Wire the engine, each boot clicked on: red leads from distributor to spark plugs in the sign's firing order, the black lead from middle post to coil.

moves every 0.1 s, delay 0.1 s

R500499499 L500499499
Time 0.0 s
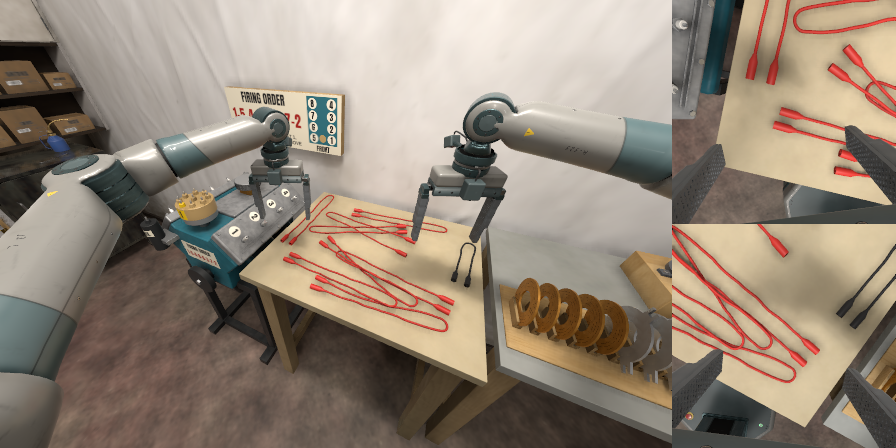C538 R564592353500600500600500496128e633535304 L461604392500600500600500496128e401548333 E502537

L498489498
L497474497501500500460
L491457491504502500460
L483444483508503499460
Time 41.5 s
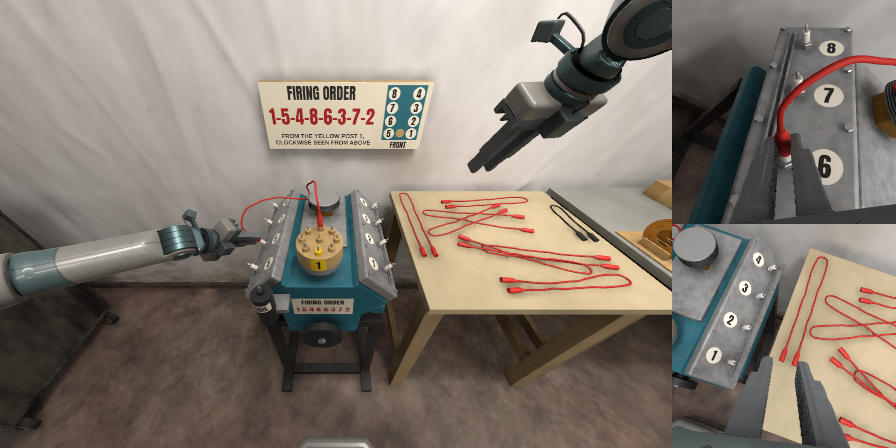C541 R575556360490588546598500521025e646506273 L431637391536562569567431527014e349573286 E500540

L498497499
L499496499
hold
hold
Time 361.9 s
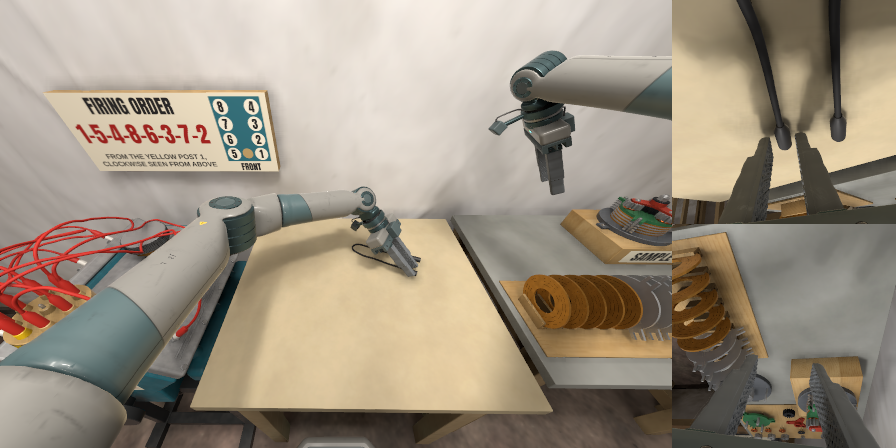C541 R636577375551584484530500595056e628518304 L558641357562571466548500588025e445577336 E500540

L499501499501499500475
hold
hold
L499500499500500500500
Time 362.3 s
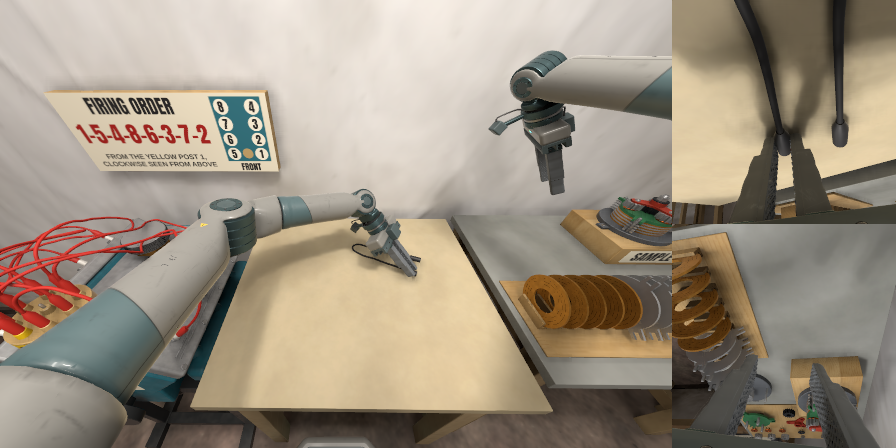C541 R636577375551584484530500595056e628518304 L558642358562571467547500588014e444577336 E500540

L498499498501501500500
L493491493505502499500
L487483487512503498500e472480504
L477479477521506494500e452474504
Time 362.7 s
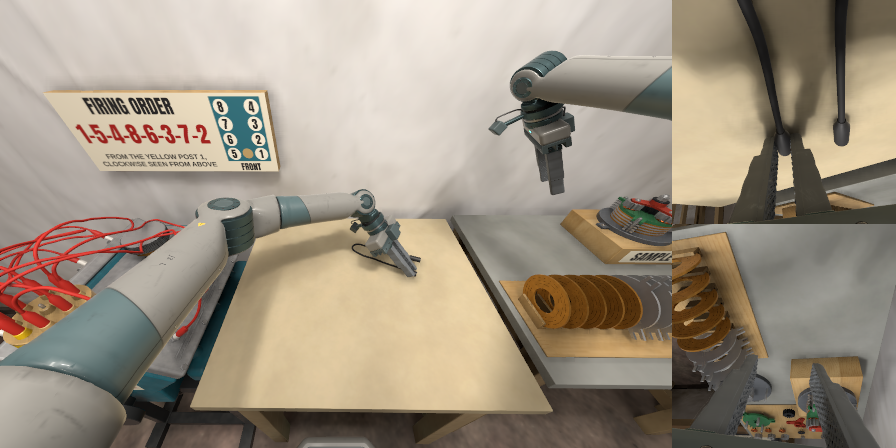C541 R636577375551584484530500595056e628518304 L556641356562572469548496587014e441575336 E500540

L469481469528509490500e436474500
L465486462532512485500e427483494
R496499499 L464488459532513480500e427494489
R485503499500499498500 L467488458529514477500e428511483
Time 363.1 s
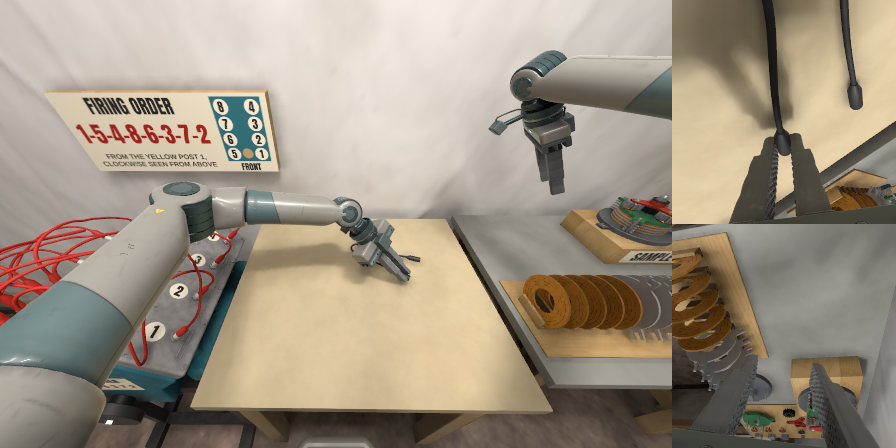C541 R636577375551584484530500595056e628518304 L547636347569571486554462575014e420568336 E500540

R470508498499499496500 L470488460526514475500e433527478
R451513498498499493500 L474489465521513477500e442539475
R437516497497500492500 L479491471516511479500e453542475
R429518497497500491500 L486494481510508486500
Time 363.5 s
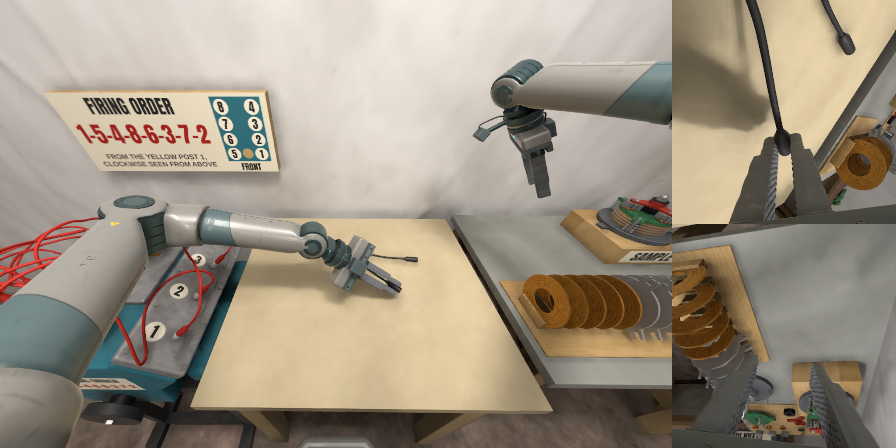C541 R625580375556581483529500596056e623518309 L539633336583555491550433555014e401576329 E500540

R425520497497500490500e450504537 L492497489
R424521496497500490500e440497537
R424521496497500490500e434499537
R423521496497500490500e431504535
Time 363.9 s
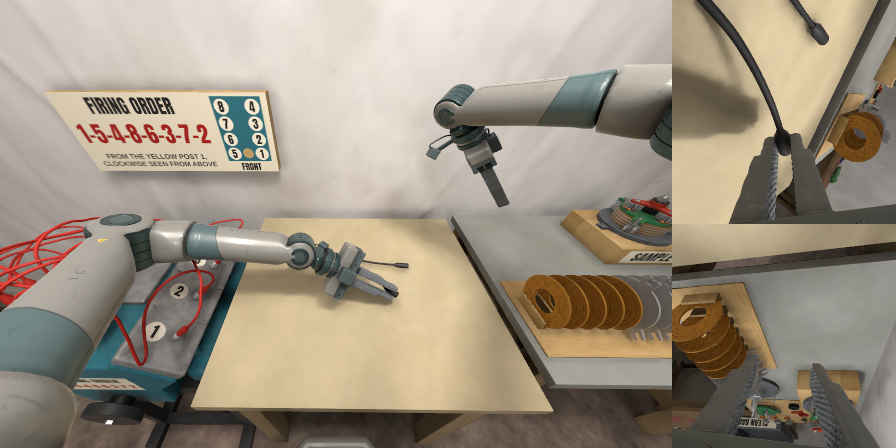C541 R602587374565574481529500596056e607517319 L537632334587549490547427549014e397580326 E500540

R423521496497500491500e430512534
R423522496497500490500e424515532
R425525496497500490500e417516529
R430533496497500488500e415526527
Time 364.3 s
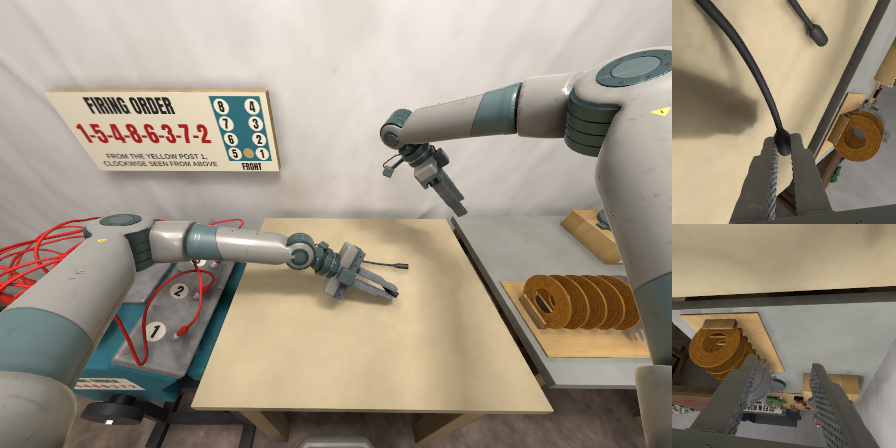C541 R578594373572566478529500596056e585520329 L537632334587549490547427550014e397580326 E500540

R438541496496500487500e418539524 L500499498
R451552497495500485500e422556522
R464559497495500484500e429565517
R478560497496500484500e440566511
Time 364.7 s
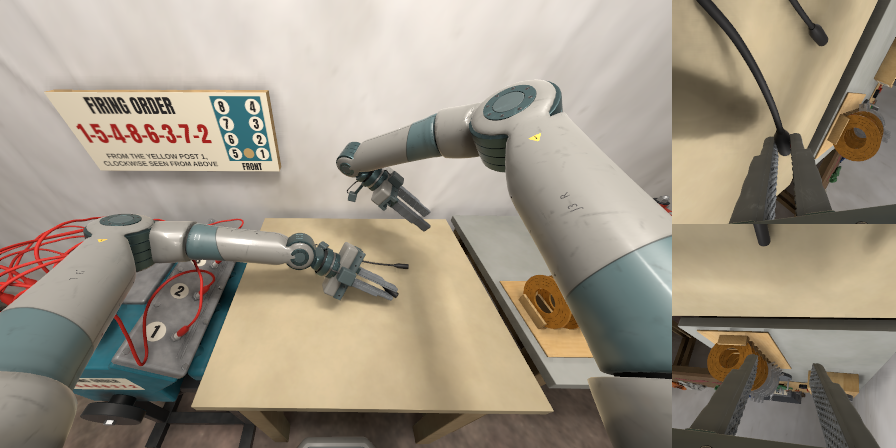C541 R561609373581552475529501596056e561534336 L537632334587549490547427550014e397580327 E500540

R488555497497500486500e450561506
R496545498497499489500e461553503
R499536498498499491500e470542499
R501523499
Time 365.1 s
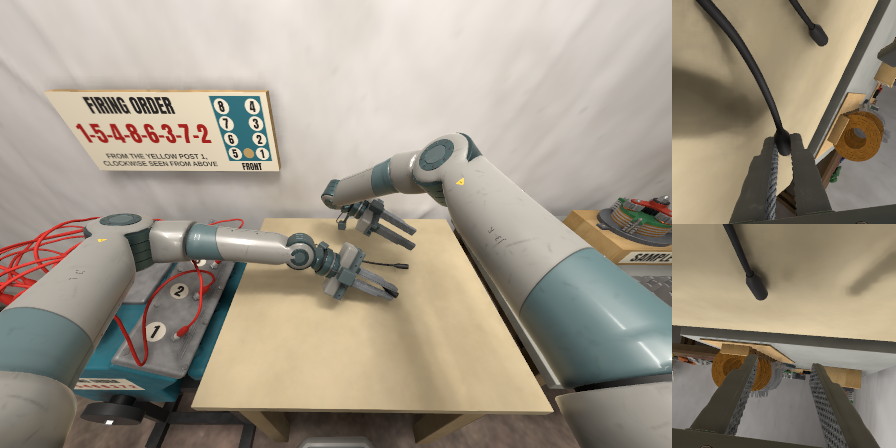C541 R558624372588539473529500596056e547550337 L537632333587549490547427550014e397580326 E500540

hold
R501504499
hold
hold
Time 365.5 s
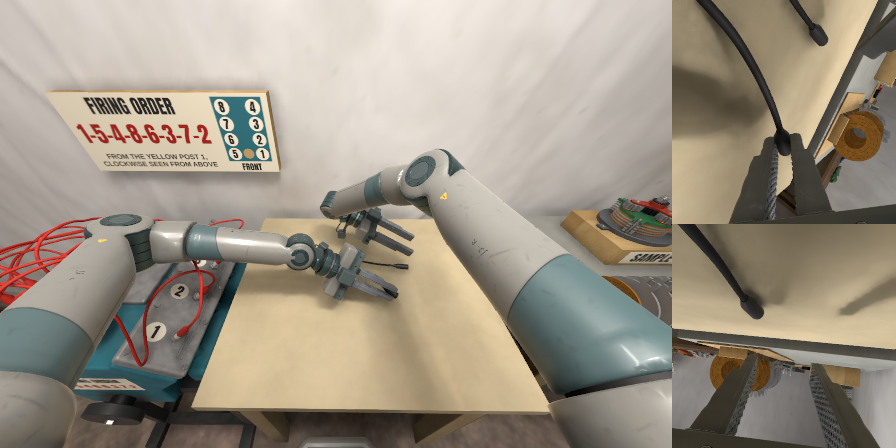C541 R558628372589537473529500596056e545554337 L537633333587549490547427550014e397580326 E500540

hold
hold
R502499499
R503499499 L502499498
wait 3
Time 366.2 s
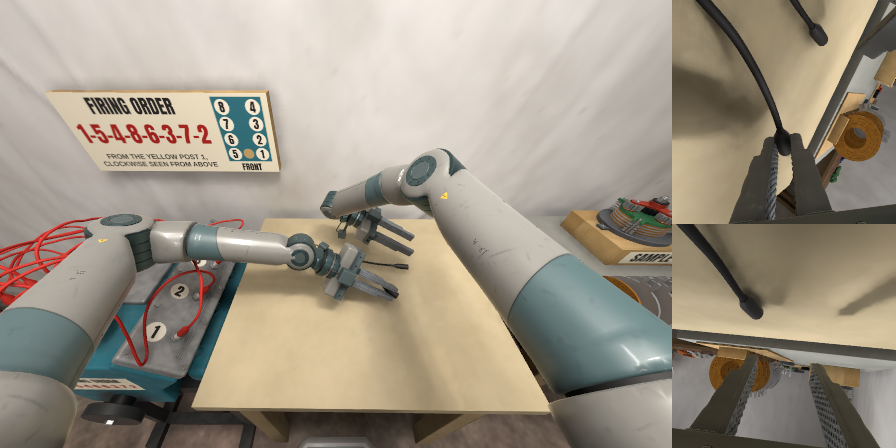C541 R559628372589537473529500596056e545554337 L537633333587549490547427550014e398580327 E500540

hold
R495500489500503502500
R490500480501506505500
R486501473502509507500
R485500473503509507500
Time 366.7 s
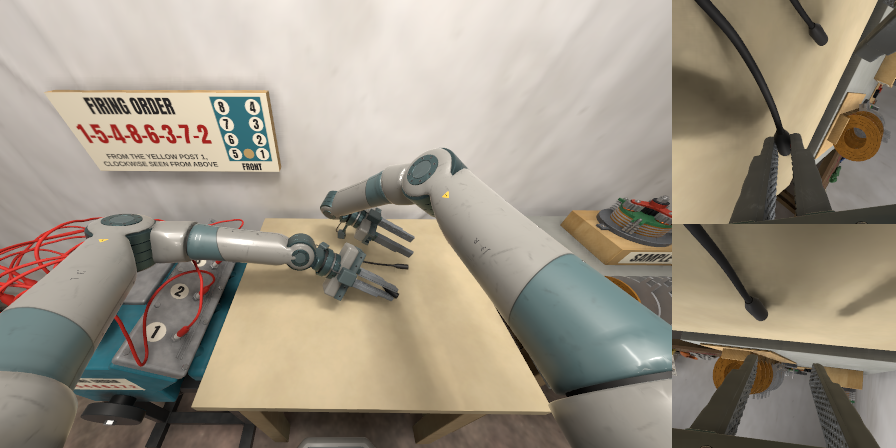C541 R557628369587540471532500595056e547552338 L537633333587549490547427550014e398580326 E500540

R489501480502507505500
R493500488
R498500494500502502500 L501499499
R499499497
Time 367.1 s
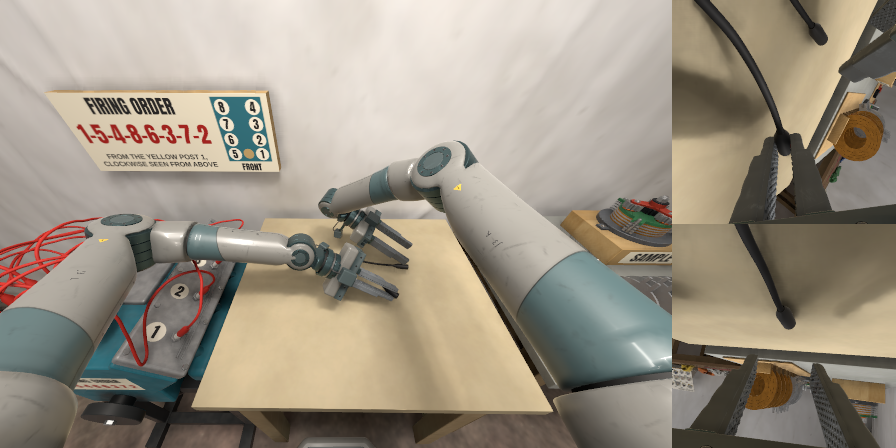C541 R553629364583545466538500592056e550550338 L537633333587549490547427550014e398580327 E500540

hold
hold
R501509497498502495479e481516498
R501519496497504491500e465529496
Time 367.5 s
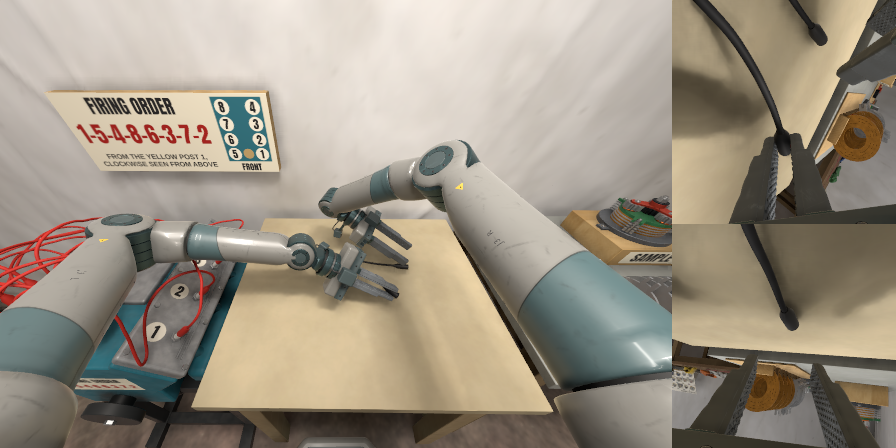C541 R553629363582545465539500592050e549551338 L538633333587549490547427550014e398580327 E500540

R500528496497504492500e464538496
R499529498e473536496
R499525499e486531497
R500520498500500499500e493527497
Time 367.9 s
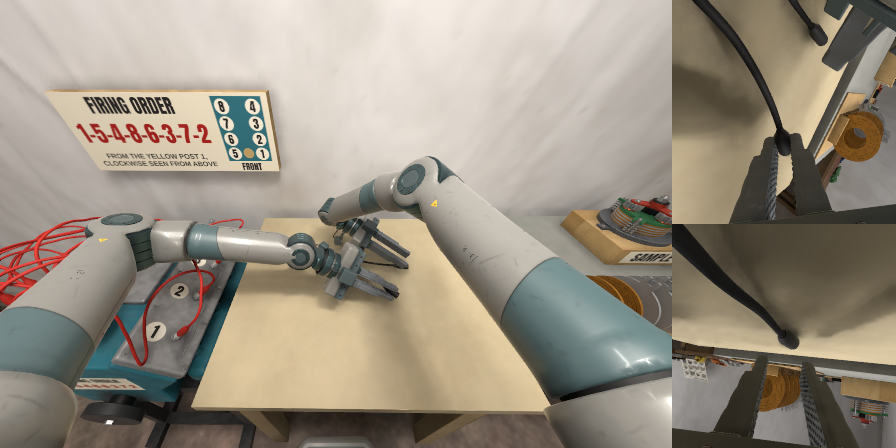C541 R553636363584538461543500590035e541560336 L538632333587549490547427550014e398580327 E500540

R501514498
R501509499
hold
R501502499500500500465
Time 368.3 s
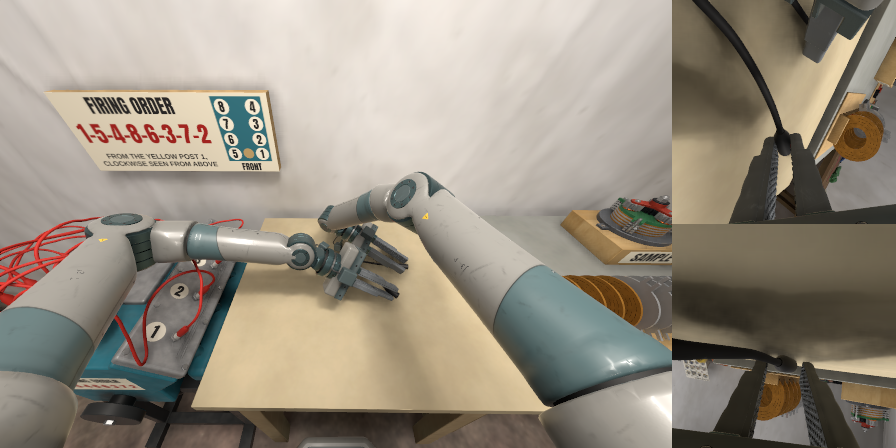C541 R553641363584537461543500591035e540565336 L538632333587549490547427550014e398580327 E500540

hold
hold
hold
R501498499501500501500 L500498499501501501500
R500487498502500503500 L495486500504504504500
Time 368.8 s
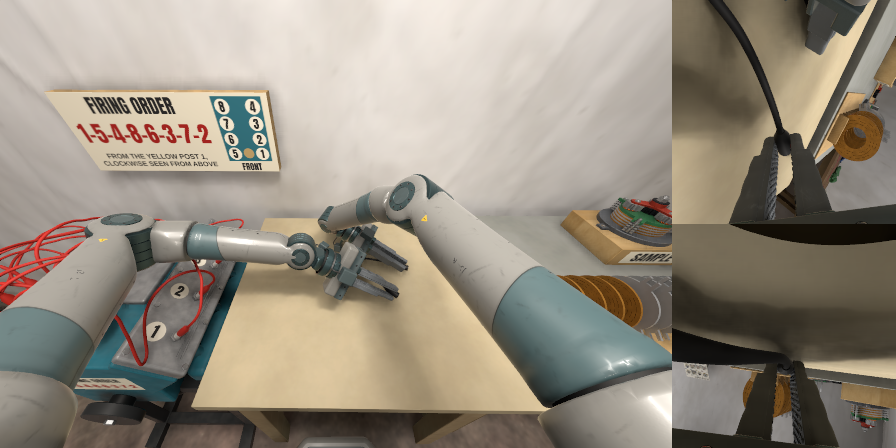C541 R553641363584537460543500590015e540565336 L538632334587549490547427550014e398580327 E500540

R500472498503501506500 L488472502509509508500
R498455498507503514500 L479454505515514514500
R495444498510505522500e547422502 L473441506519518518500
R493439498515507529500e561411496 L468432509522519520500
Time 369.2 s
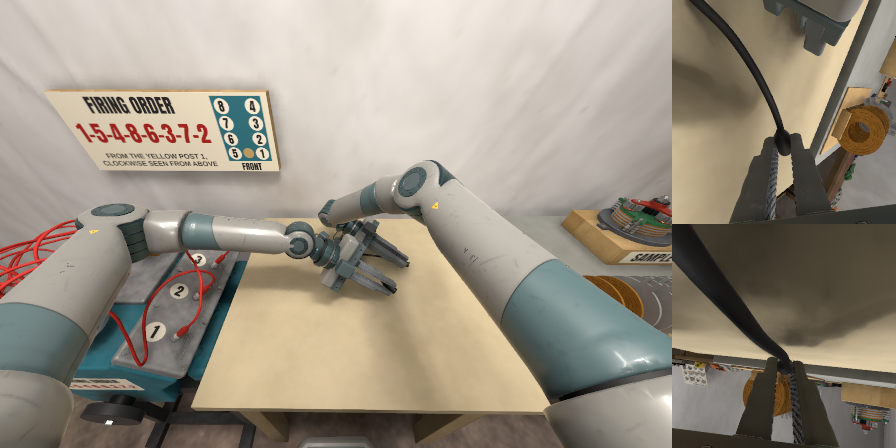C541 R553633362581545462543500590015e549549337 L534624335581558488558427537014e397567328 E500540

R490438498518508534500e572411487 L466428510524519521500
R487438498520509536500e579419479 L462428513527519521500
R484439498521510536500e582429471 L459428515529518521500
R482437498522512536500e581440466 L454431519531517521500
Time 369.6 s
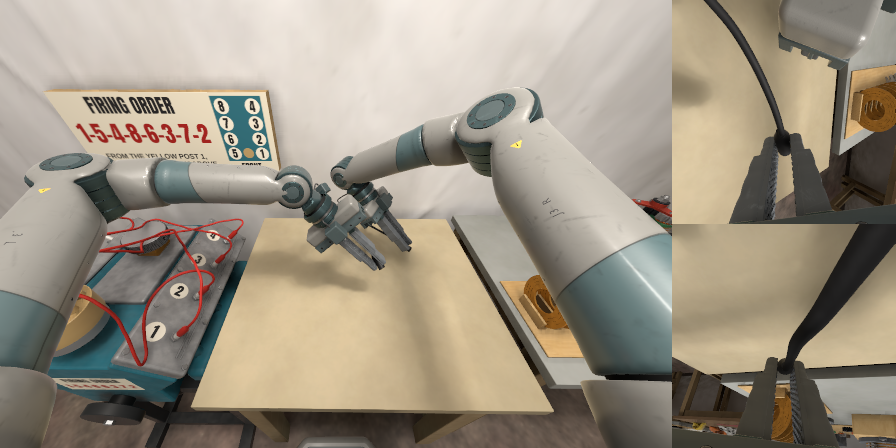C541 R550615363557576468550499586015e572522332 L523602339564576491577436505014e396542328 E500540

R479436498523513535500e578448461 L449432522532515520500
R476433498524515533500e574455457 L444436525534513519500
R474430497524516532500e568461454 L440439528535512518500
R471428496525518530500e560465453 L436443531537510516500
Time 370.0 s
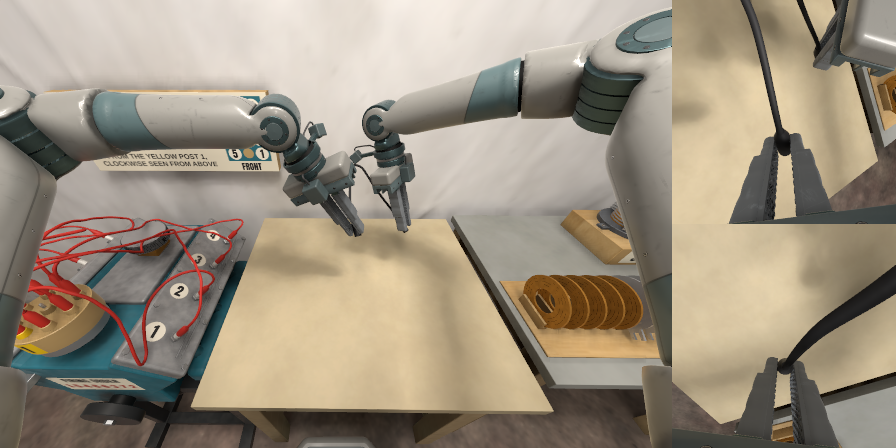C541 R543596362522596485562499578015e595506319 L507582346547588511586457473014e391521320 E500540

R470426496526520528500e552468452 L434446533537508513500
R470427496526520525500e542470453 L435451532536506510500
R472431496524520521500e531471456 L437455531534504507500
R475439496521517517500e521474463 L445462527530502505500
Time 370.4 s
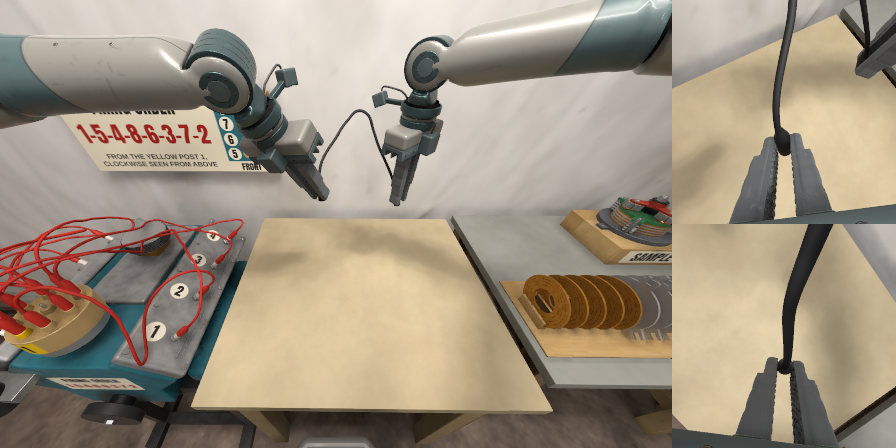C541 R535576362495600508576499565015e607498308 L489567355538585537587481455014e381514311 E500540

R480450496518514513500e513478470 L454469522525501503500
R487467497512509509500e507486481 L470479514
L485489507509500501500
L495495502
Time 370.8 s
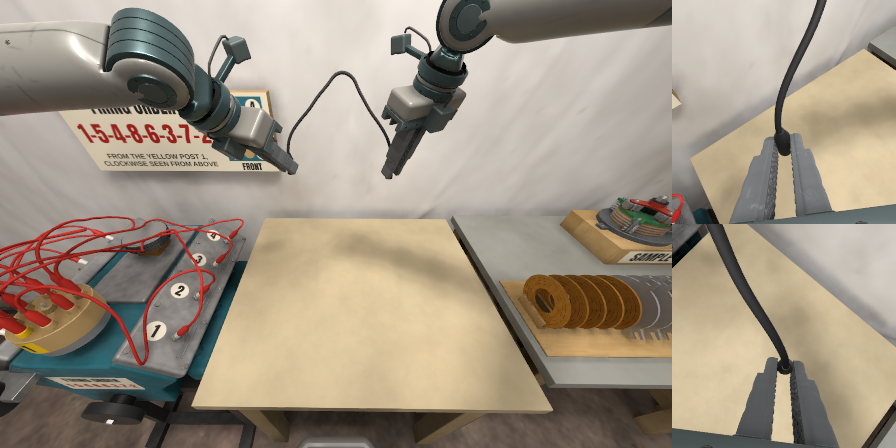C541 R529559361483594530586499552015e613490297 L474557363535572559587498450014e369515301 E500540

R500498500501501501500
R501499499
hold
hold
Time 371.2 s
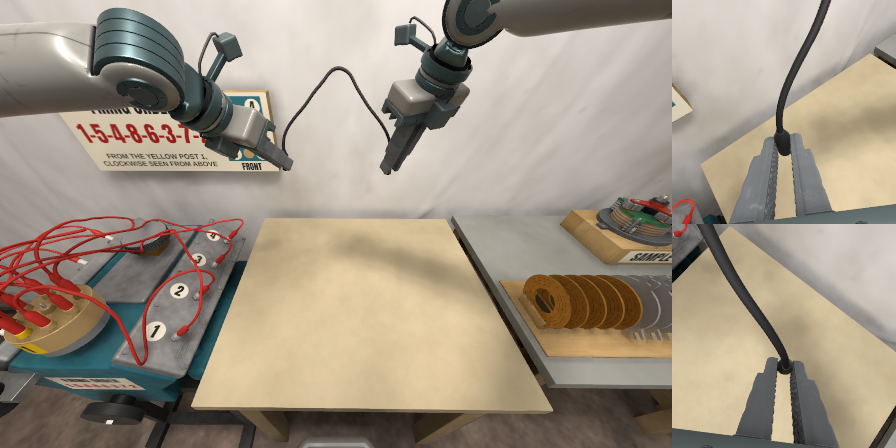C541 R528558361481593532587500550015e613489296 L472556363535571561587500450014e367515299 E500540

hold
hold
hold
R500499499 B499503500
B496508500
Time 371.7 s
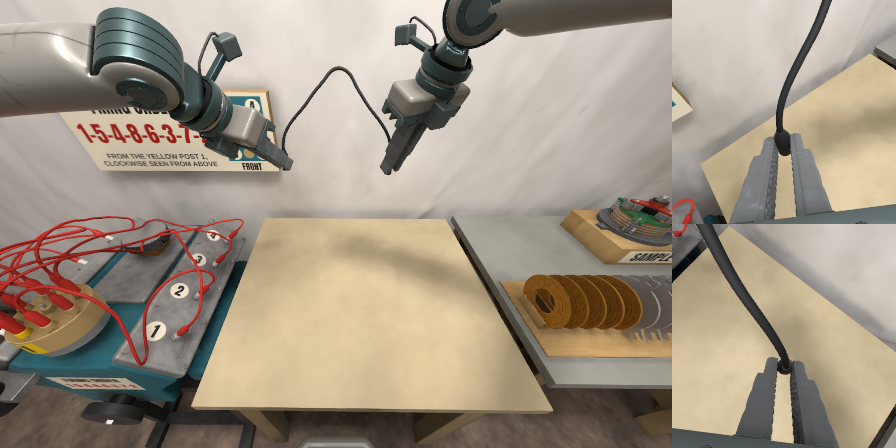C541 R528558361481593533587500550015e613489295 L472556363535571561587500450014e367515299 E500540

L499499498500500499500 B492514500
B489521499
L497498497 B485528499
B482535499
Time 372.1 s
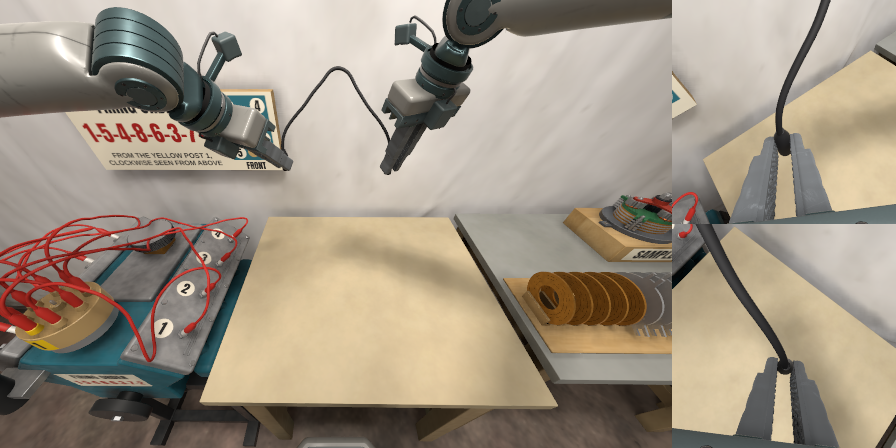C541 R528558361481593533587500550015e611489294 L472556363535571561587500450014e365515298 E500540

B479540500
B477545500
B474549500
B472554499
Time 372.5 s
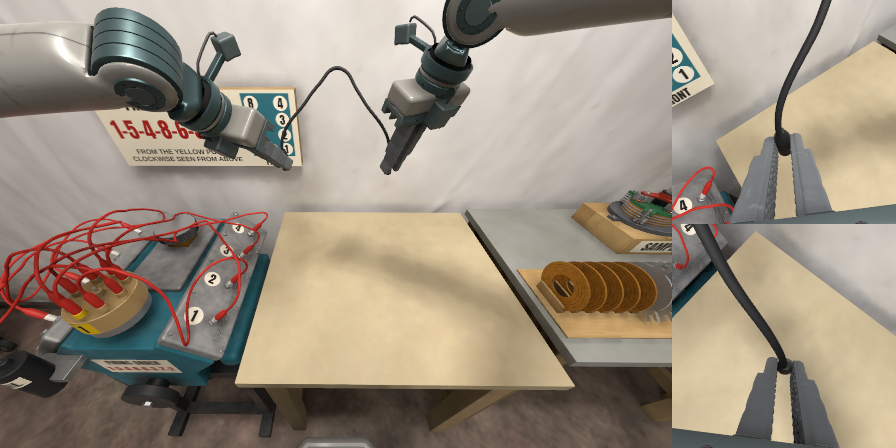C541 R528558361481593533587500550015e611489294 L472556363535571561587500450014e364515297 E500540

B470558499
B469561499
L499499499 B467563499
B466565499
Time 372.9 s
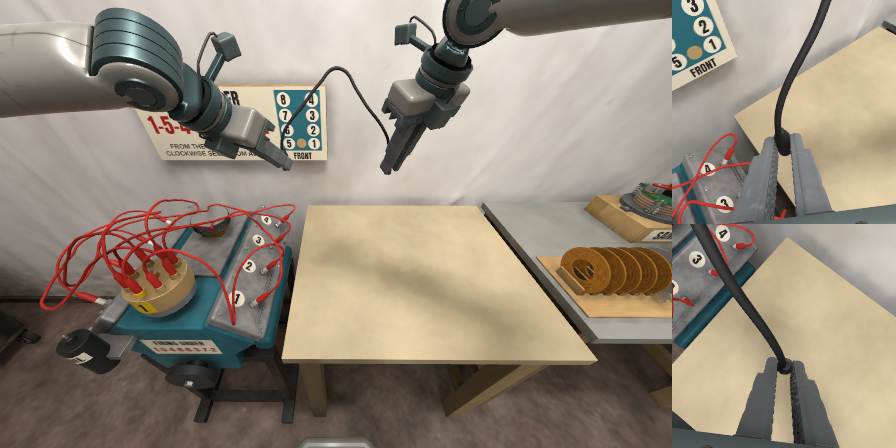C541 R528558361481593533587500550015e610489294 L472556363535571561587500450014e364515297 E500540

B465566499
B466567499
B466567499
B466565499
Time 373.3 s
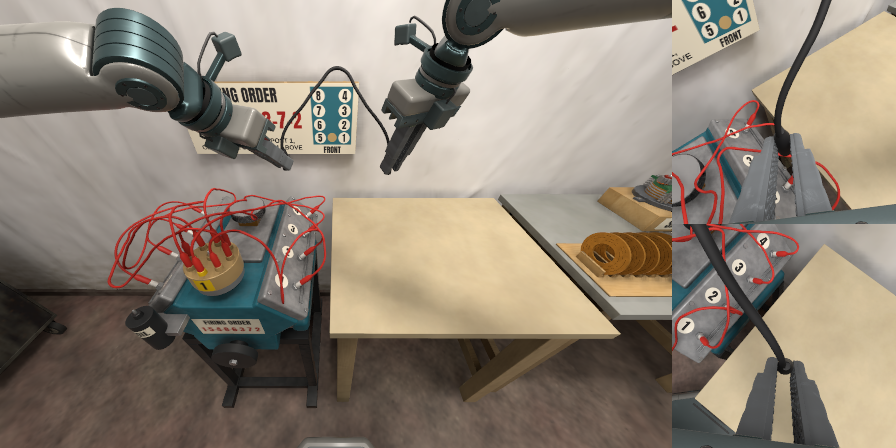C541 R528558361481593533587500550015e610489294 L473556363535571561587500450014e364515298 E500540

B467563499
B468561499
B470559499
B471555500
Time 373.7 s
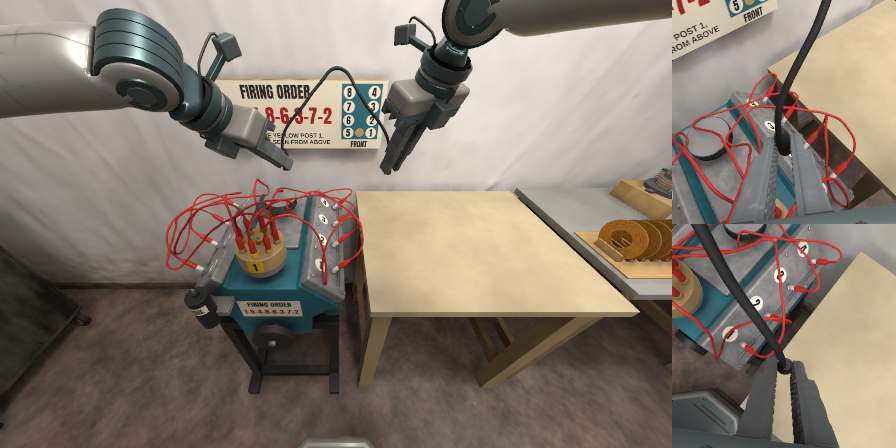C541 R528558361481593533587500550015e611489294 L473556364536571561587500450014e365515298 E500540

B474551500
B476546499
B479540499
B482534500
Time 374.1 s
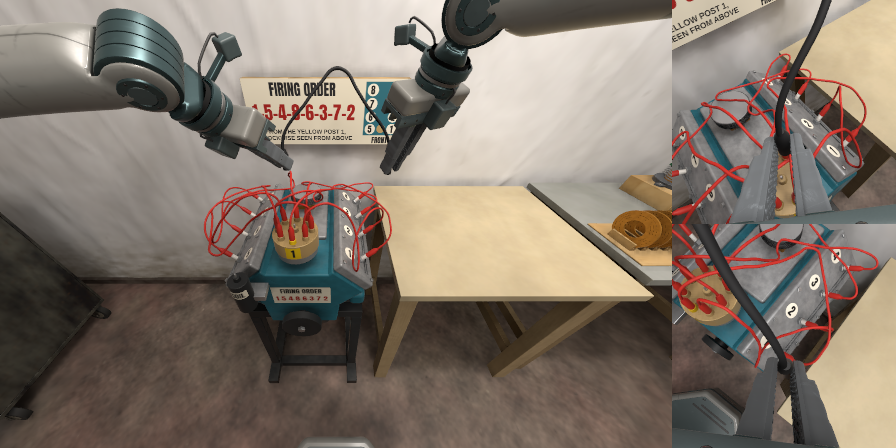C541 R528558361482593533587500550015e612489295 L473556364536570561587499450014e366515298 E500540

B485529500
B488523499
B492516499
B495509500
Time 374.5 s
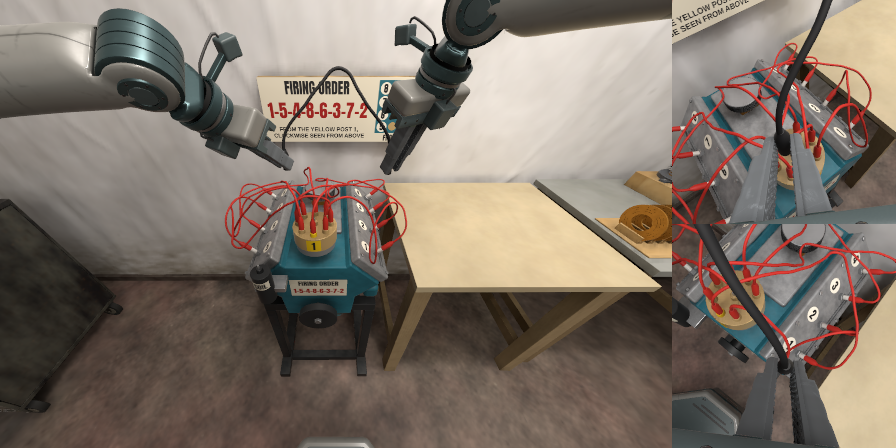C541 R528558361482593533587500550015e614489296 L473556364536570561587500450014e368515299 E500540

hold
hold
hold
hold
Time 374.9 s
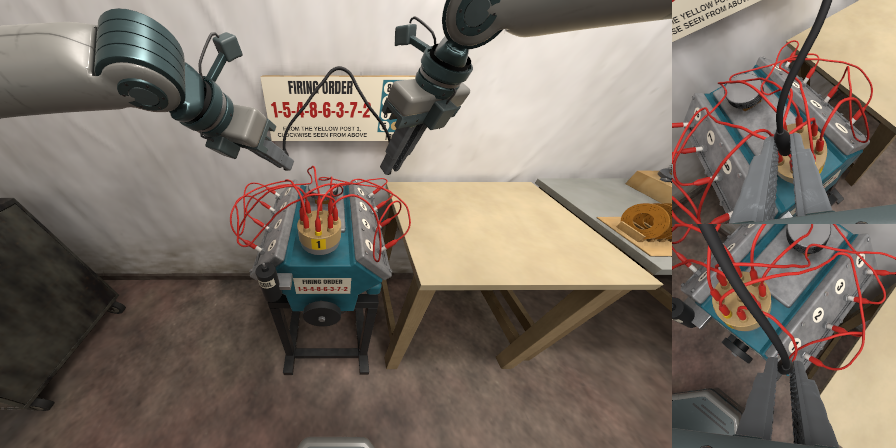C541 R528558361481593533587500550015e614489296 L473556364535571561587500450014e367515299 E500540

hold
R485506495500507500500 L493503496500503500500
R471513492500515500500 L487509494500506500500
R452523488500524500500e440474514 L479515492500509500500
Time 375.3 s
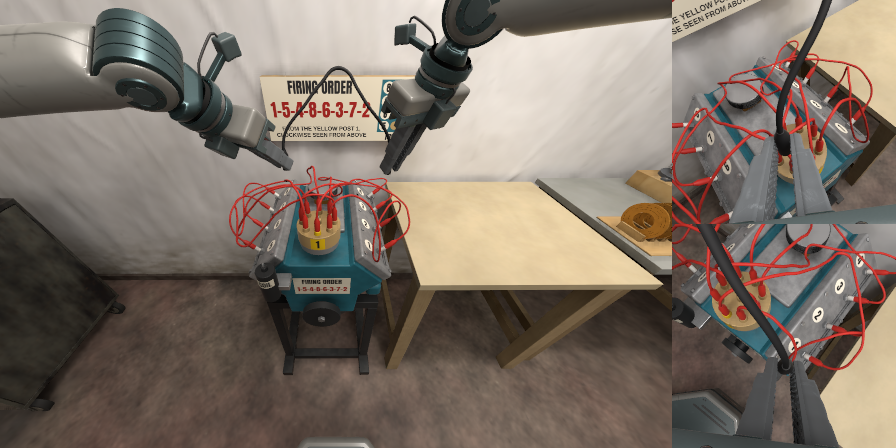C541 R526559361482593533588500547015e610487297 L472556363536571561586500449014e365517298 E500540

R439528486500529501500e420469515 L471519490500511500500
R431532483501533501500 L466522488500513500500
R428534481501535501500 L463525486500515500500
R428535481501536501500 L462526485500516500500
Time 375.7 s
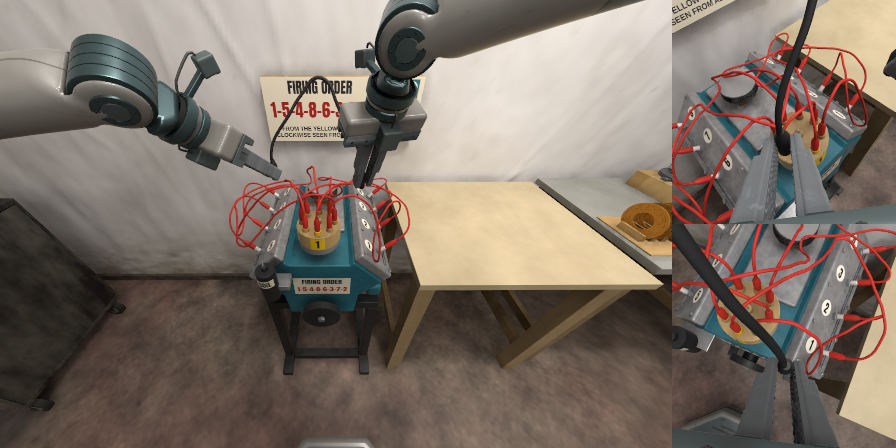C541 R508567357493593537598500518015e583477301 L464563360543571556579500439014e355526290 E500540

R429536484501537501500e383495508 L462527485500516500500
R432539494501537501500e386508509 L462526485500516500500
R441541508501536501500e396522513 L463526486500516500500
R465538530501528502500 L466523486500515500500
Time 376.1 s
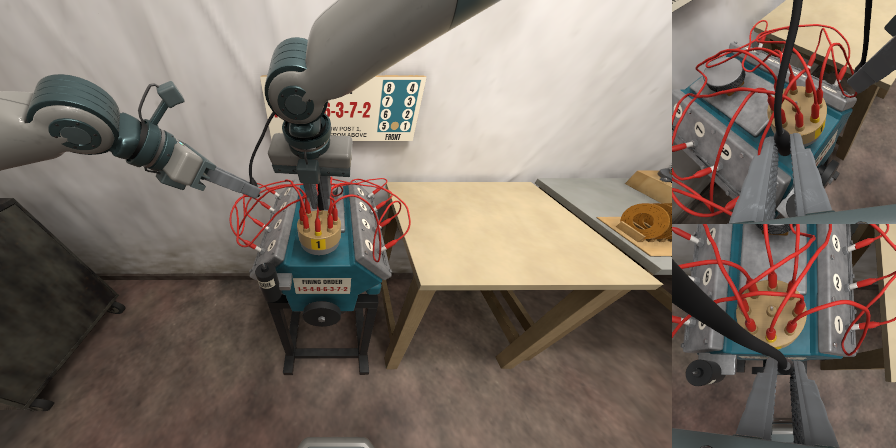C541 R487579354508592537598500479015e548477304 L452571356552571548568500426014e345537278 E500540

R491532550501518502500e473544536 L471521488500513501500
R512526559e502544540 L476518490500511501500
R522523558 L481515491500510501500
R521521547 L483512492500508501500
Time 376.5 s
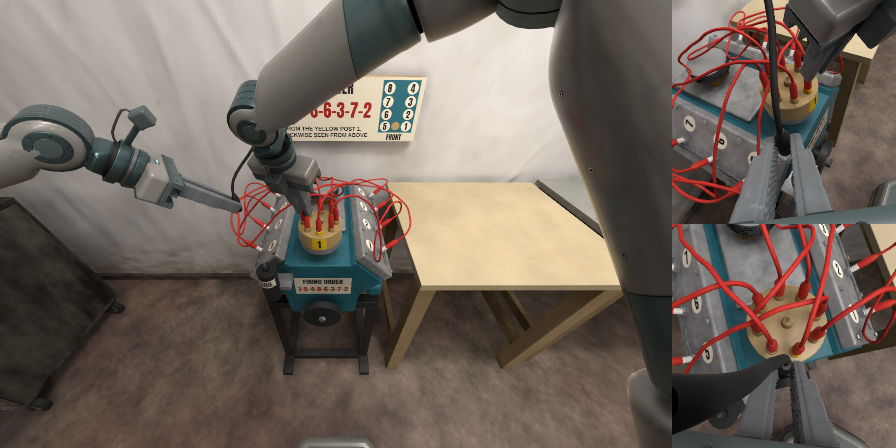C541 R482589367515593535591501459015e543490314 L443578353558571540557500418014e341544269 E500540

R516519535501500500500 L484510492501507500500
R511514522 L488506493
L494504497
hold
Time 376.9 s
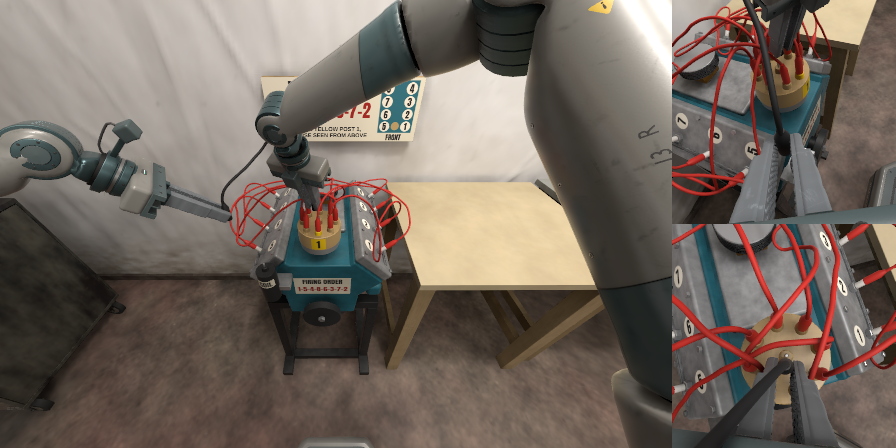C540 R485594378513593535592502460015e546495320 L437581351561571536551501414014e339547266 E500540

hold
hold
hold
hold
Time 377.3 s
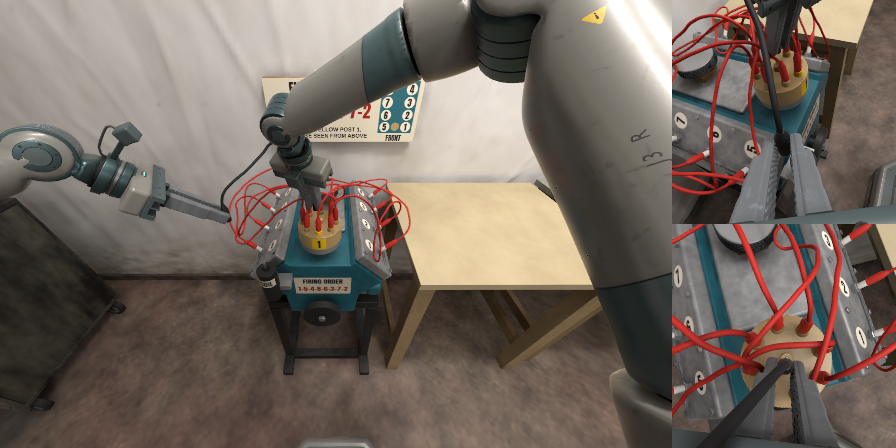C540 R485594378512593534592502460015e546496321 L437582352561571536550501414014e339547267 E500540

hold
L501499502
L502499503
hold
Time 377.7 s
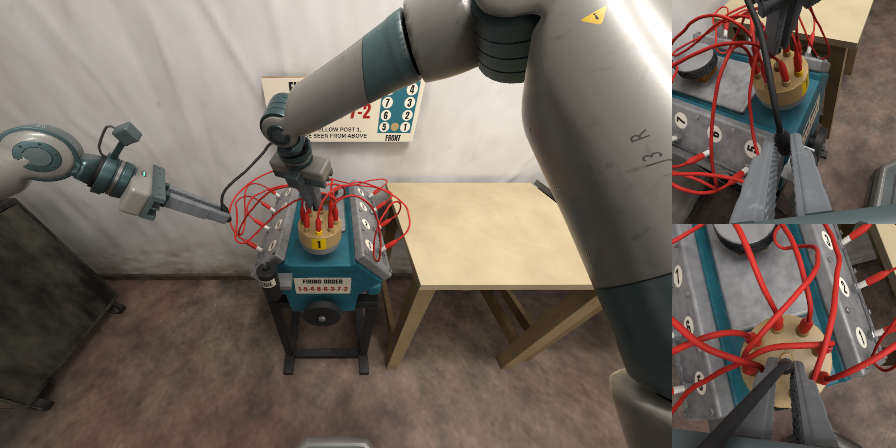C540 R486594379512593534592502460014e546496321 L437582352561571536550501414014e340547267 E500540

L502500502
hold
hold
hold
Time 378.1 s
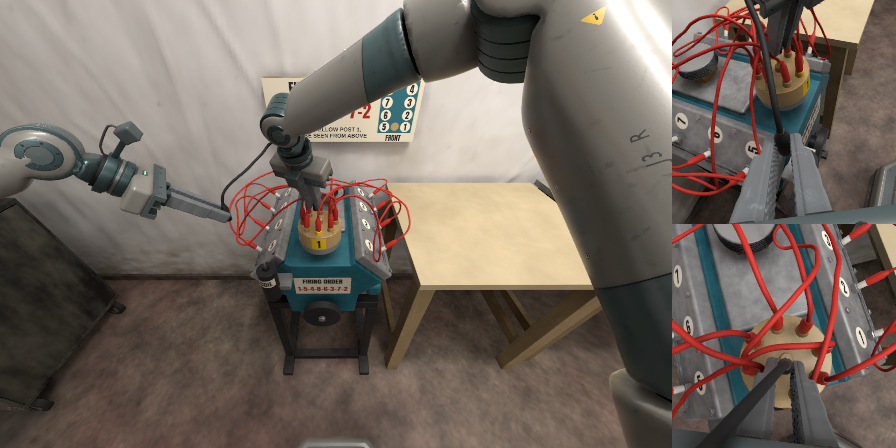C540 R486594378512593534592502460014e546496321 L437582352561571536550501414014e340547268 E500540

hold
hold
hold
R504499502
